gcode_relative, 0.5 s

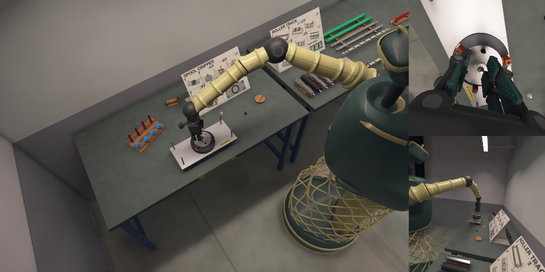R 833 240 1003, 0 0 -100, 42 -91 0, 30. Base. Camera 266 916 2289, 34 -44 -83, -88 -47 -11

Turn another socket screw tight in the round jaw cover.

G91 G1 X21.2 Y-3.3 Z-4.7 A0.4 B-0.1 C-28.9 S29.8
